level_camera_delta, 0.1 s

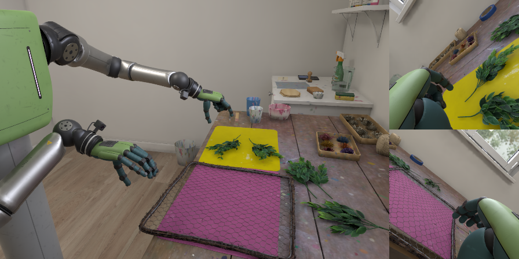R -156 382 621, 48 87 -12, 84 -50 -21, 80, tips 15 -1 124, 21 94 125, 4 95 126, -13 94 122, -28 95 107. L 97 367 1038, 33 94 11, -94 31 11, 55, tips 15 1 124, 15 -94 125, 6 -44 74, -10 -40 66, -21 -39 60. Camera 1293, -1 37 93, 100 2 0

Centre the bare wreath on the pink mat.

done
